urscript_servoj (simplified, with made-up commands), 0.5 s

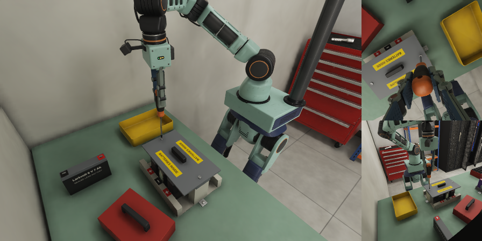R joints 58 56 100 95 -55 96 -128, 491 -29 294, -1 0 -100, -19 -98 1, 31. Torso joints 402. Base. Camera 747 485 636, -44 -66 -61, -83 55 0
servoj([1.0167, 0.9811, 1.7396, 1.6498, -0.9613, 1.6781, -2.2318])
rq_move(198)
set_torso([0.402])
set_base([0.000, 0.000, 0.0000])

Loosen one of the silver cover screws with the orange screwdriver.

servoj([1.0198, 0.7496, 1.5263, 1.6401, -0.7454, 1.4954, -1.1765])
rq_move(254)
